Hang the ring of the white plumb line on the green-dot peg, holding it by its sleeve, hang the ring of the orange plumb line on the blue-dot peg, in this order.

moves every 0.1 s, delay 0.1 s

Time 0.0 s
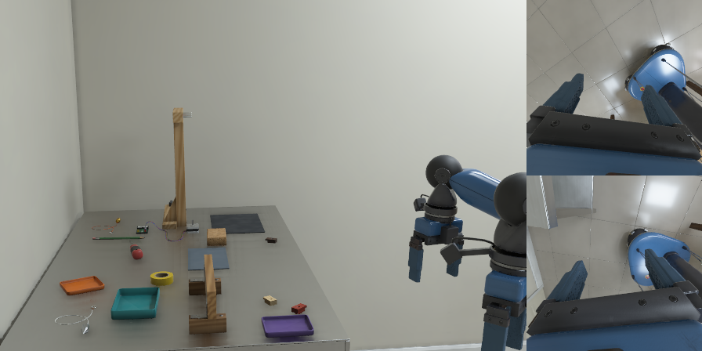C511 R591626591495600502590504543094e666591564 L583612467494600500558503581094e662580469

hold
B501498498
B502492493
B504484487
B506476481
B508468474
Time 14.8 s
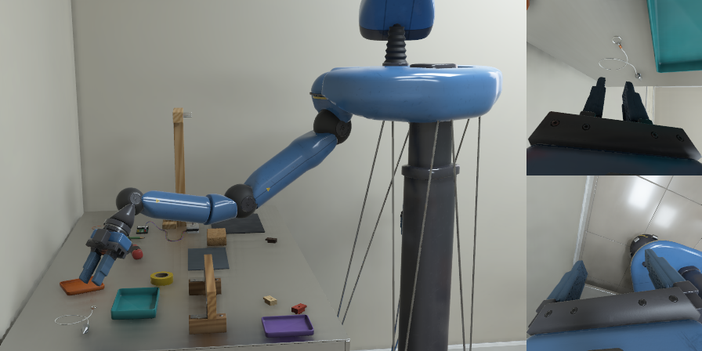C511 R649687873501600505559504419094e635651795 L393641629466571438588500452030e483609702

Re500506501 L500504500e500505500
hold
R500501500
hold
hold
L500504500500499500500
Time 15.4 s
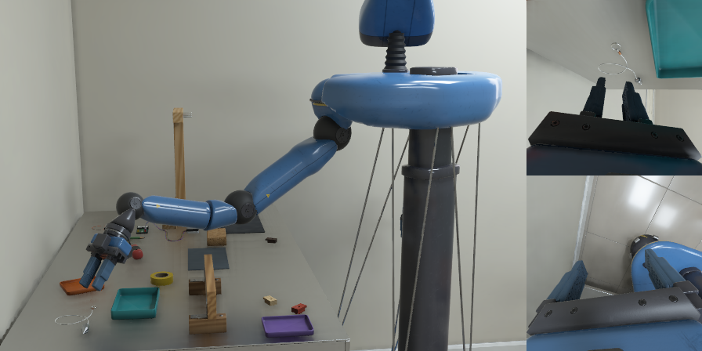C511 R649690873501600505559504419094e635655795 L393644628466571438588500452030e483612702

L500509499
L500514499500498500500
L500519498500497500500
L499519499500497500500
L500516499
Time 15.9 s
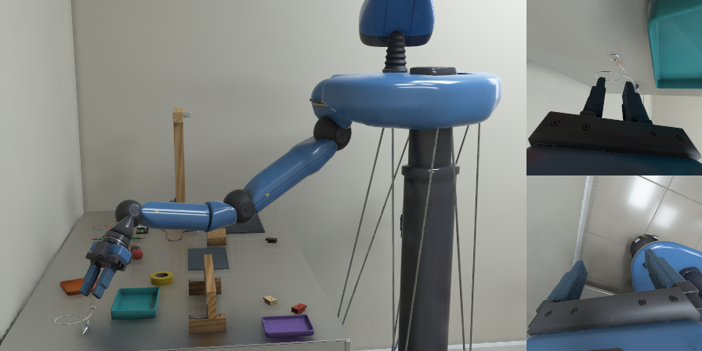C511 R649690873501600505559504419094e635655795 L393650628468571437589500455030e482611702

L500512500
L501510500
L500506500
L500504500
hold
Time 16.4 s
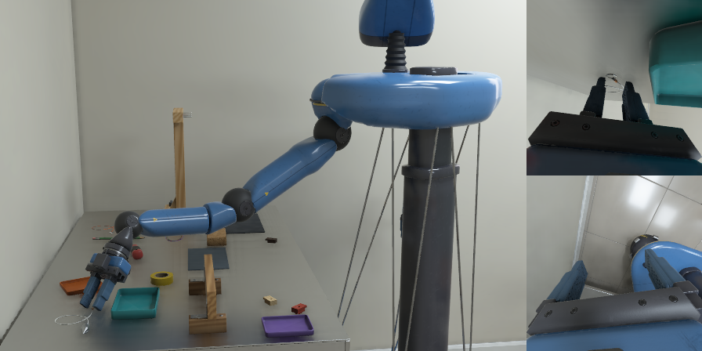C511 R649690873501600505559504419094e635655795 L393656628469571436590500456030e482611702

hold
hold
L500503500500500500495
hold
hold
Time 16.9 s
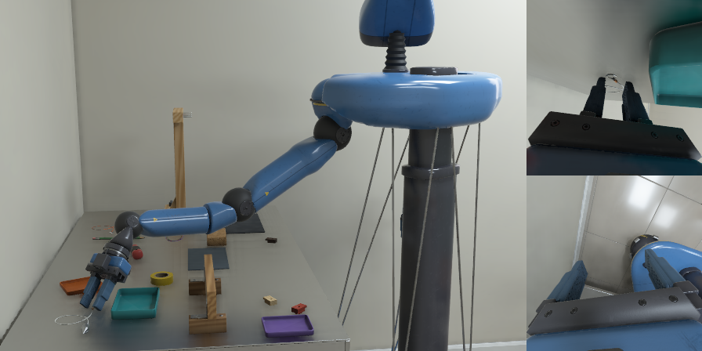C511 R649690873501600505559504419094e635655795 L393656628469570436590500456029e482611702

L500503500501500500495
hold
L500503499500499499495
hold
L499503500501500500495
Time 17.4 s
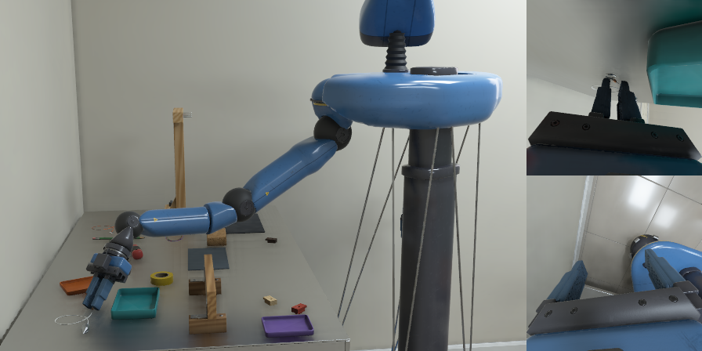C511 R649690873501600505559504419094e635655795 L393656628469570436590500457015e481610702

hold
L500503500500500500497
hold
L500503500500500500497
hold
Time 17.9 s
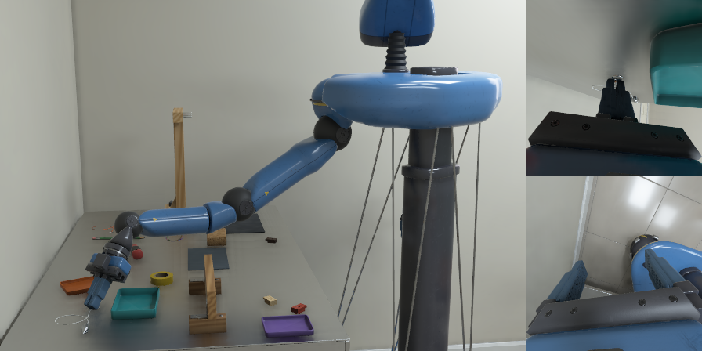C511 R649690873501600505559504419094e635655795 L393656628469570436590500457004e481610702

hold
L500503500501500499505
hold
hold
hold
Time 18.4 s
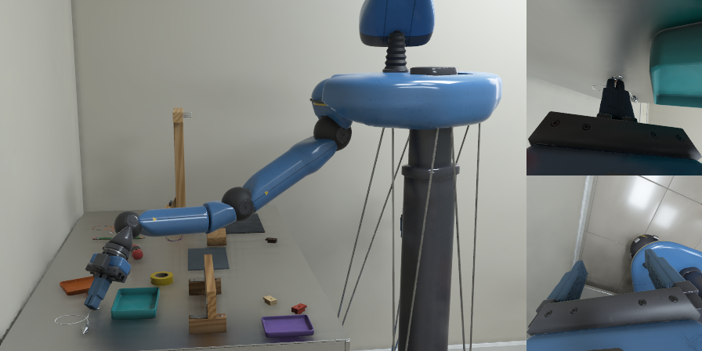C511 R649690873501600505559504419094e635655795 L393656628470571436590500457002e481610702

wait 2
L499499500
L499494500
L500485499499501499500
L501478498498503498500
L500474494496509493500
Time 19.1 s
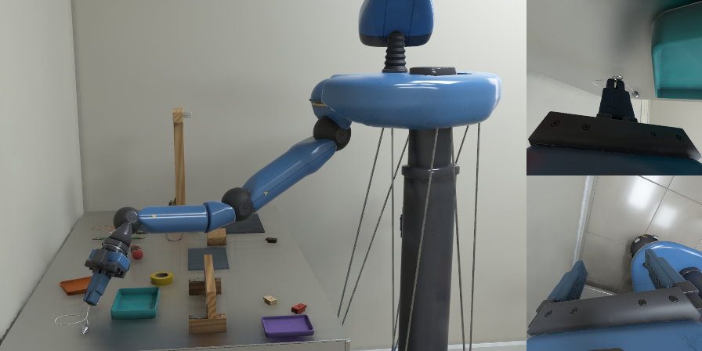C511 R648690873501600505559504419094e635655795 L392652628470571436590498455003e481610702

L500472489493515487500
L500473484490522479500
L500475480487528474500
L500476479485531471500
L501477479484532470500
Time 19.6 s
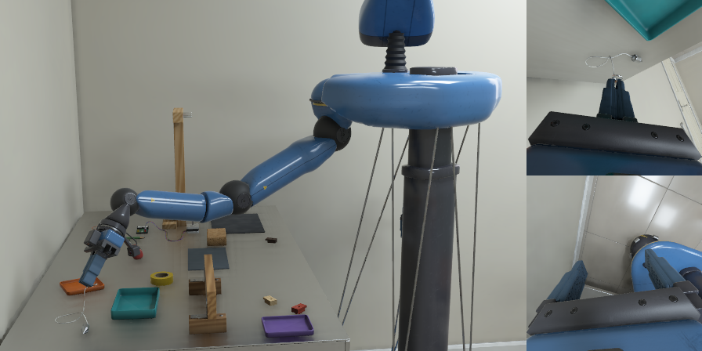C511 R649690873501600505559504419094e635655795 L392638620469570435558460429003e480604698

L502477478484532470500
L502478478484532469500
L503478478484532468500
L505478478484533468500
L505478480484533469500
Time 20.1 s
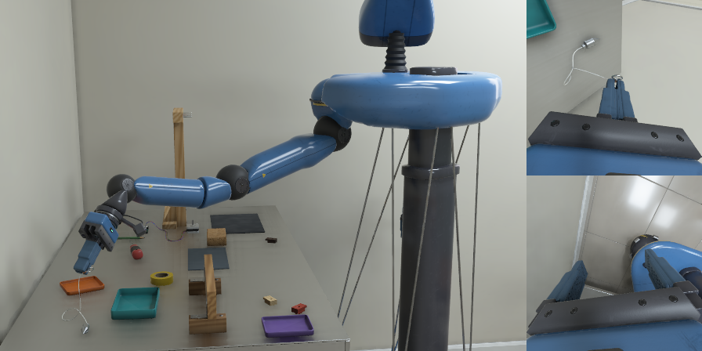C511 R649690873501600505559504419094e635655795 L393625607469568433477426436003e478592691

L506477481484532469500
L506476485484531468500
L505473489484531468500
L505471494484531468500
L505470498484531468500
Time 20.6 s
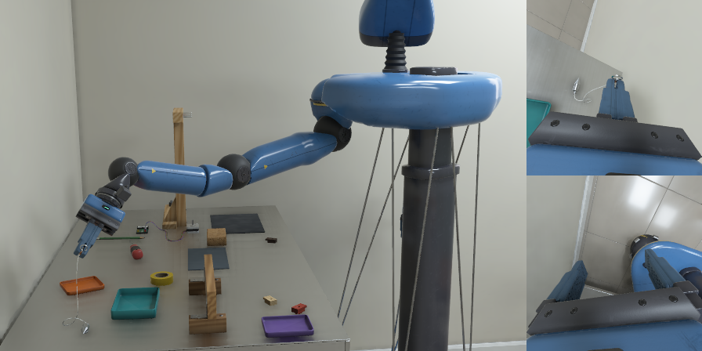C511 R649690873501600505559504419094e635655795 L396612599468566432413451493003e479584686

L505473499485528471500
L504476499487523475500
L503483499491516482500
L501489500495510489500
L501495500498505495500
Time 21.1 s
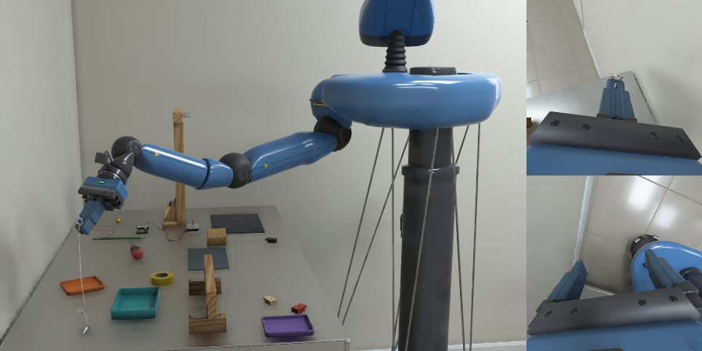C511 R649690873501600505559504419094e635655795 L398599598468564430408497539003e479583685

L500498500
hold
L500500500500500500500
hold
hold
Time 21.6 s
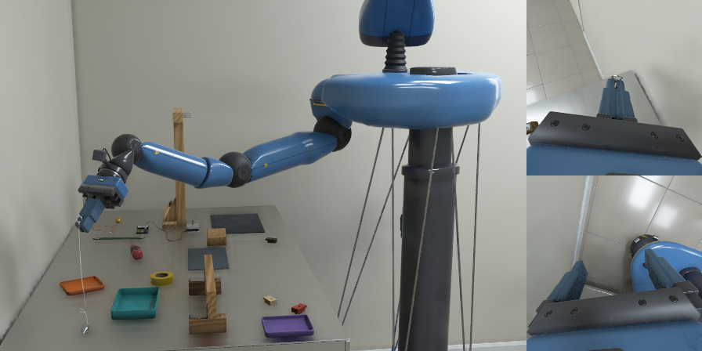C511 R649690873501600505559504419094e635655795 L398599598468564430409500542003e479582685

hold
hold
hold
hold
R500499500 L500498500
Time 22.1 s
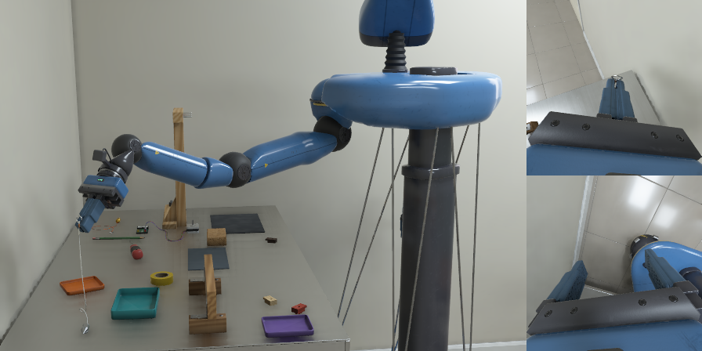C511 R649690873501600505559504419094e635655795 L398599598468564431409500542003e479582685

R500496500e500496500 L500495500e500495500
R500491500e500490500 L500491500e500491500
R500486500e500485500 L500486500e500486500
R501482500e500482500 L501482500e500482500
R501478500e500480501 L501477500e500479500
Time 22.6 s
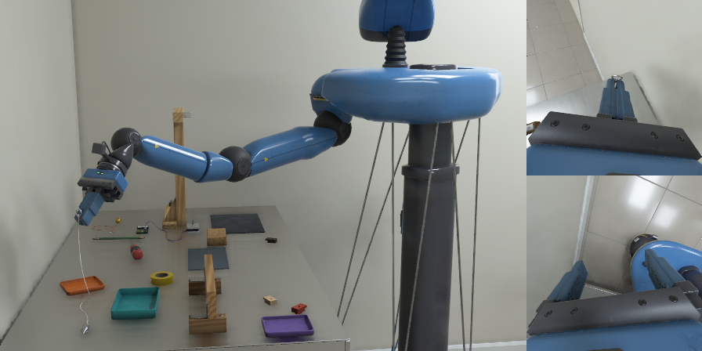C511 R648685873501600505559504419094e635651795 L398594598468564430409500542003e479578685

R500474500e500480502 L500474500e499476500
R500477500e500480501 L500476500e499477500
R500479500e500480501 L500478500e500479500
R500479500e500480500 L500480500e500480500
R500479500e500480500 L500479500e500480500
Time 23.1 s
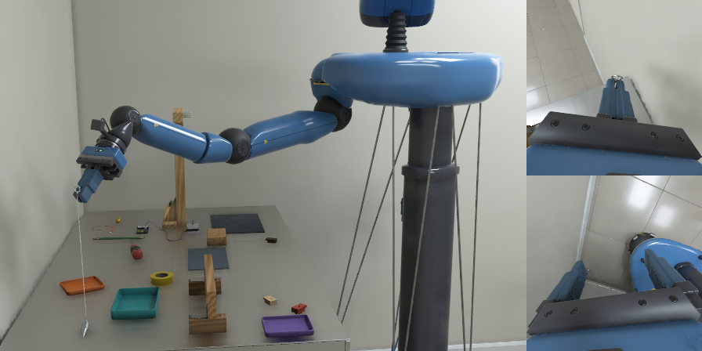C511 R649672873501600505559504419094e636640796 L398581598468564431409500542003e479566685

R500481500e500480500 L500481500e500481500
R500481500e500480500 L500480500e500480500
R500481500e500480500 L500480500e500481500
R500481500e500480500 L500481500e500481500
R500480500e500480500 L501480500e500481500
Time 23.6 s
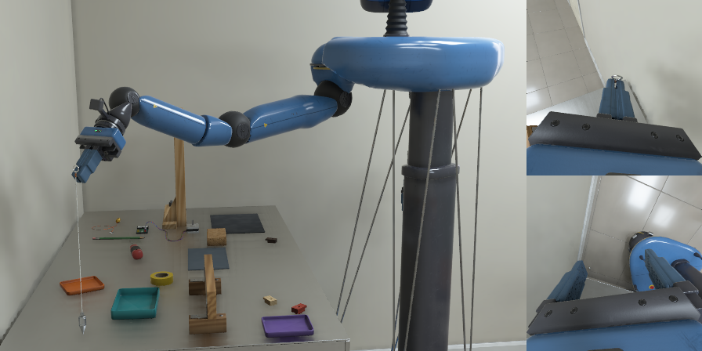C511 R649661873501600505559504419094e636629796 L398570598468564431409499542003e479555685

R500479500e500480500 L501478500e500480500
R500481500e500480500 L500480500e500480500
R500481500e500480500 L500480500e500480500
R500480500e500480500 L500480500e500481500
R501480500e500480500 L500480500e500481500
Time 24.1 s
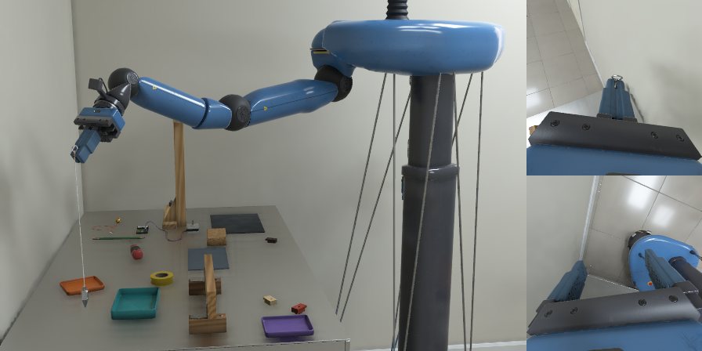C511 R648650873501600505559503419094e636618796 L398558598468564431409499542003e479544685

R501480500e500480500 L500480500e500481500
R500480500e500480500 L500480500e500481500
R500480501e500480500 L501479500e500481500
R500481501e500480500 L501479501e500481500
R500482500e500480499 L500481501e500481500
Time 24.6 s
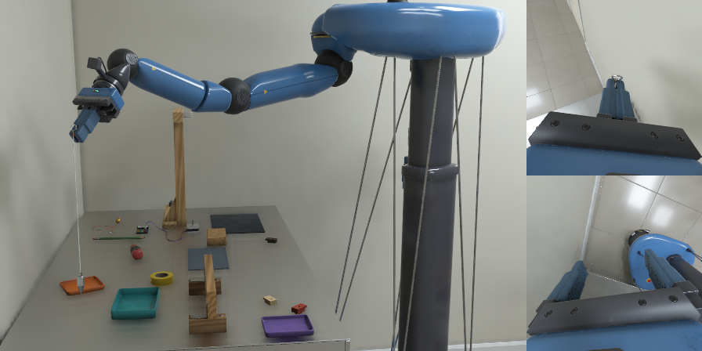C511 R649638873501600505559504419094e636607796 L399547598468564430409499542003e479533685

R500484500e500480498 L500484500e500482501
R500489500e500483498 L500489500e500486500
R500494500e500490499 L500494500
hold
hold
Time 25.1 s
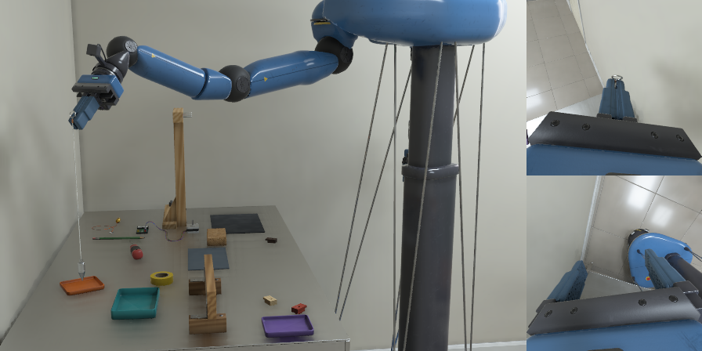C511 R649632873501600505559504419094e635597795 L398541598468564431409499541003e479524685

hold
hold
hold
hold
hold
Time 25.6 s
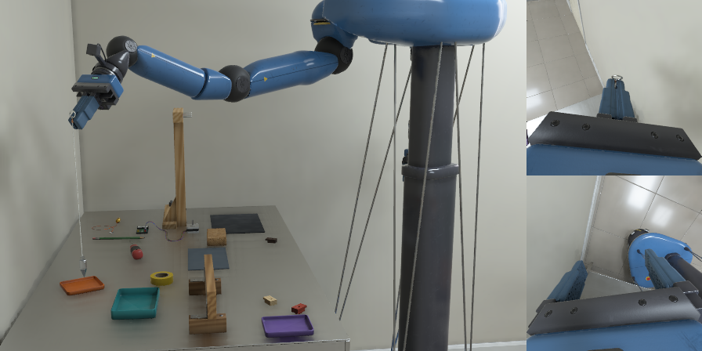C511 R648632873501600505559504419094e635597795 L398541598468564431409500542003e479525685

hold
hold
hold
hold
hold
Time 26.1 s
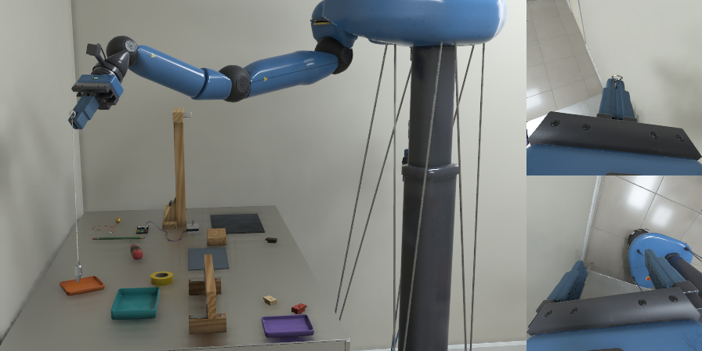C511 R648632873501600505559504419094e635597795 L398541598468564431409500542003e479524685

hold
hold
hold
hold
hold
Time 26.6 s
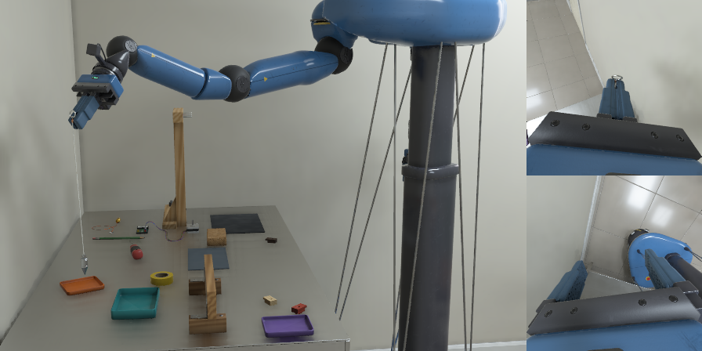C511 R648632873501600505559504419094e635597795 L398541598468564431409499542003e479524685

hold
hold
hold
hold
hold
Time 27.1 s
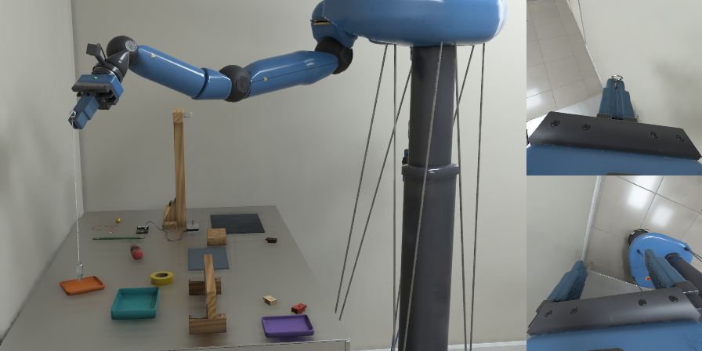C511 R648632873501600505559504419094e635597795 L398541598468564431409499542003e479524685

hold
hold
hold
hold
hold
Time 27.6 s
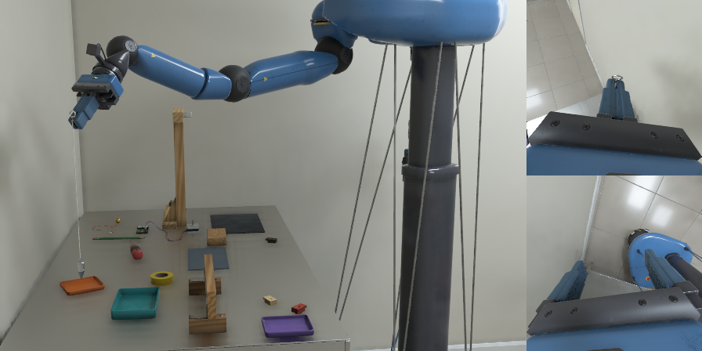C511 R648632873501600505559504419094e635597795 L398541598468564431409500542003e479524685

hold
hold
hold
hold
hold
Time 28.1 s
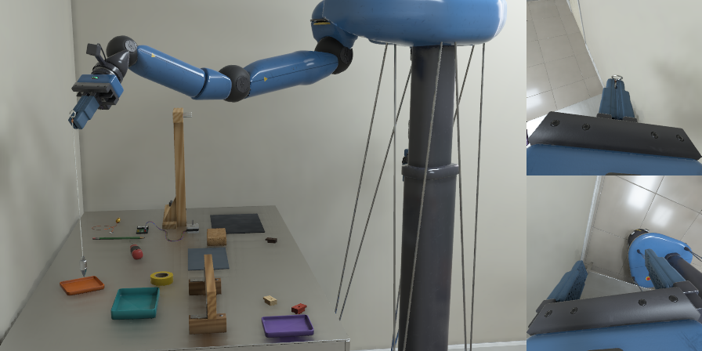C511 R648632873501600505559504419094e635597795 L398541598468564431409499542003e479524685

hold
hold
hold
hold
hold
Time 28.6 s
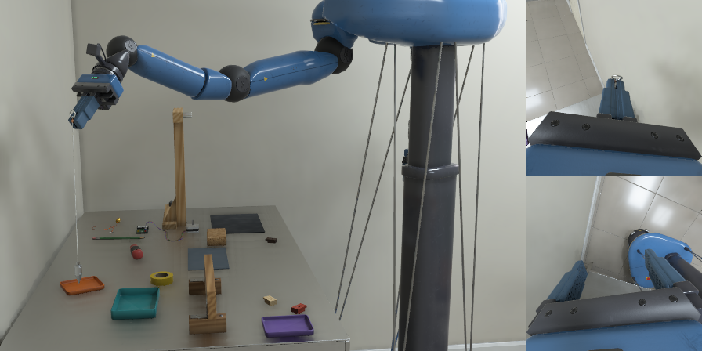C511 R648632873501600505559504419094e635597795 L398541598468564431409500542003e479524685

hold
hold
hold
hold
hold
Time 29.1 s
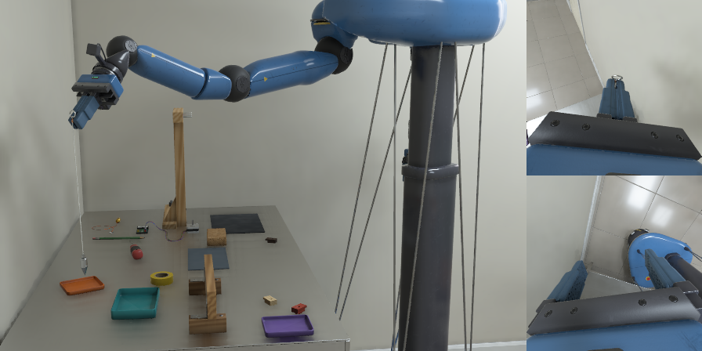C511 R648632873501600505559504419094e635597795 L398541598468564431409500542003e479524685

hold
hold
hold
hold
hold
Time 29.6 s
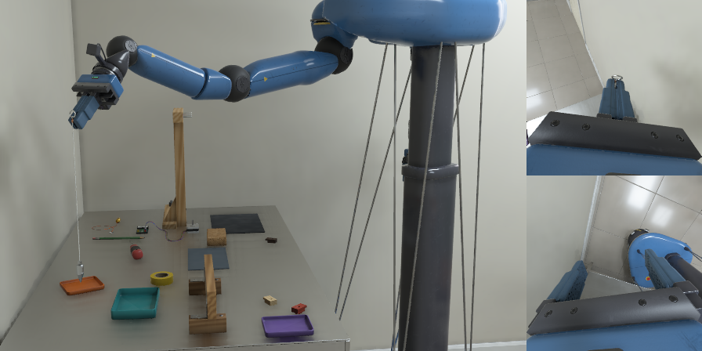C511 R648632873501600505559504419094e635597795 L398541598468564431409500542003e479524685

hold
hold
hold
hold
hold
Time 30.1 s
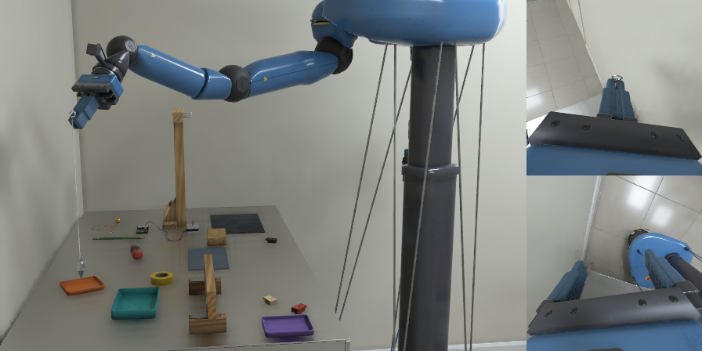C511 R648632873501600505559504419094e635597795 L398541598468564431409500542003e479524685

hold
hold
hold
hold
hold
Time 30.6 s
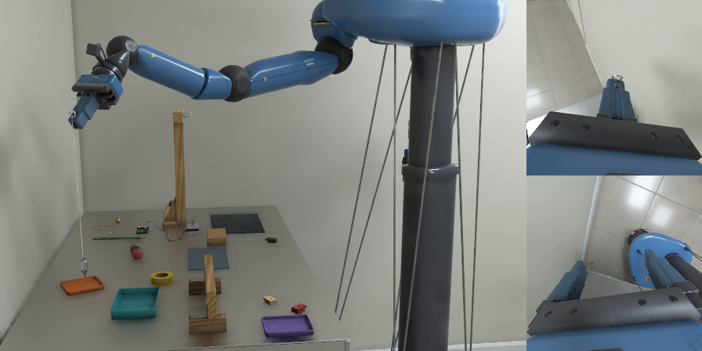C511 R648632873501600505559504419094e635597795 L398541598468564431409499542003e479524685

hold
hold
hold
hold
hold
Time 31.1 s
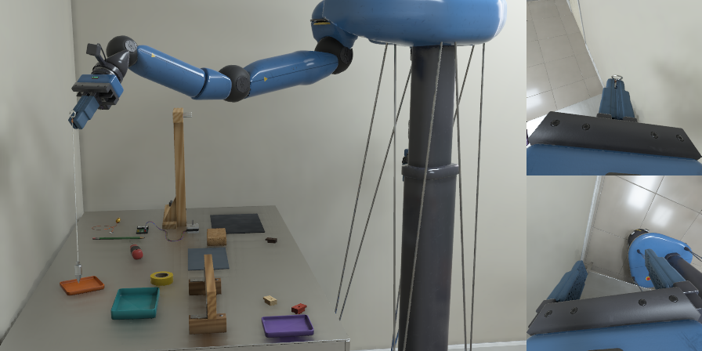C511 R648632873501600505559504419094e635597795 L398541598468564431409499542003e479524685

hold
hold
hold
hold
hold
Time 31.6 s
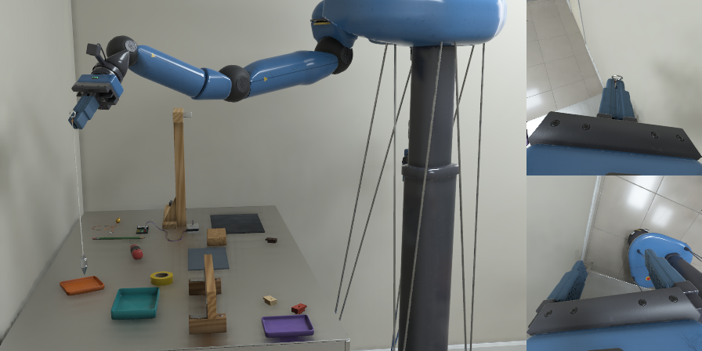C511 R648632873501600505559504419094e635597795 L398541598468564431409500542003e479524685

hold
hold
hold
hold
hold
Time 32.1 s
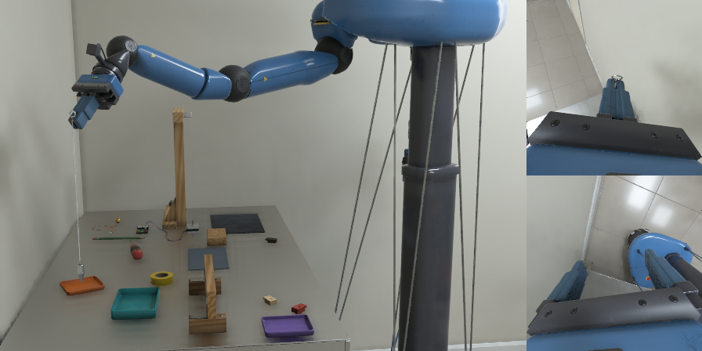C511 R648632873501600505559504419094e635597795 L398541598468564431409500542003e479524685

hold
hold
hold
hold
hold
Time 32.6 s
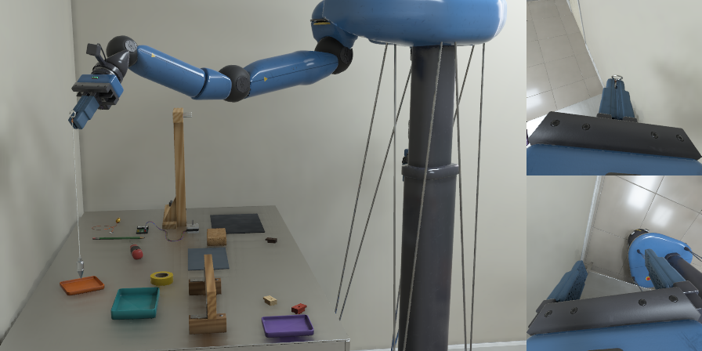C511 R648632873501600505559504419094e635597795 L398541598468564431409500542003e479524685

hold
hold
hold
hold
hold
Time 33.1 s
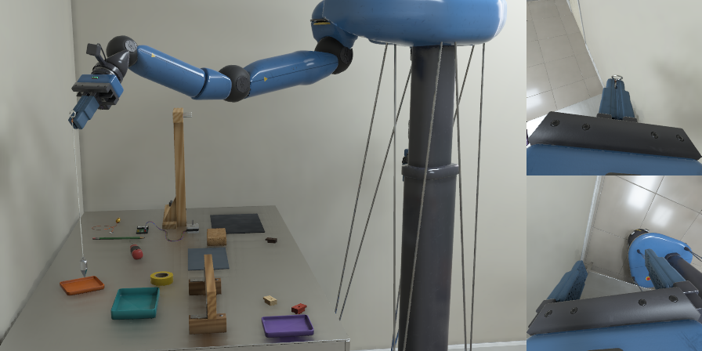C511 R648632873501600505559504419094e635597795 L398541598468564431409499542003e479524685

hold
hold
hold
hold
hold
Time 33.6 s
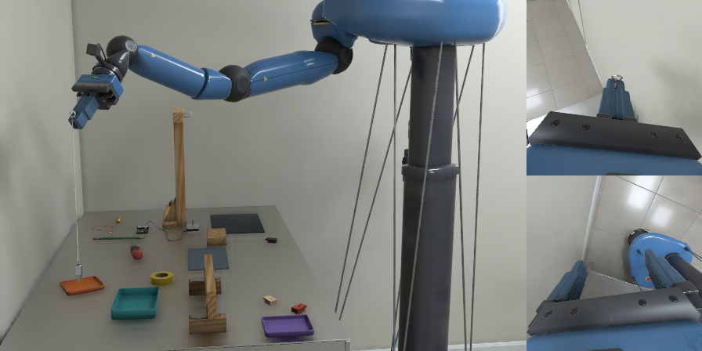C511 R648632873501600505559504419094e635597795 L398541598468564431409499542003e479524685

hold
hold
hold
hold
hold
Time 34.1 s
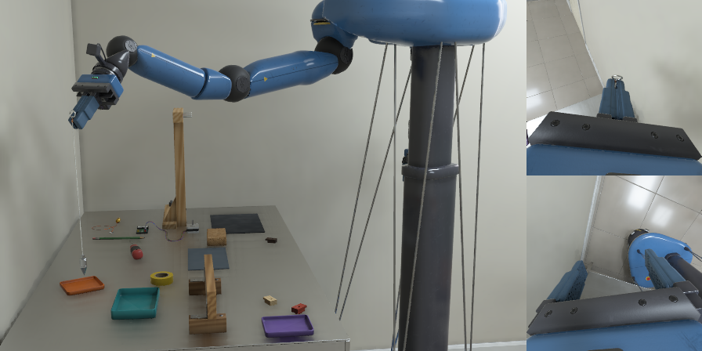C511 R648632873501600505559504419094e635597795 L398541598468564431409500542003e479524685

L502499506500501500500
L503500513500502500500
L505501520500502500500
L506500525499503500500
L507500527500503500500
